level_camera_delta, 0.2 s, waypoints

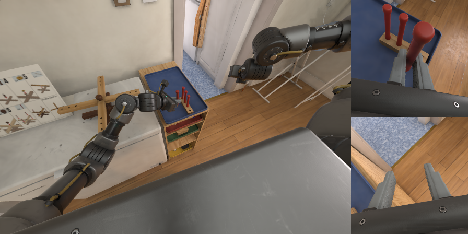R 312 404 523, 15 67 73, 98 0 -20, 46. L 11 502 434, 59 58 56, 69 0 -73, 12. Base. Head -19 57. Camera 1484, 0 84 55, 100 0 0

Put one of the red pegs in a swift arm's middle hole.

R500500500 L451478497499490500488 B500500500
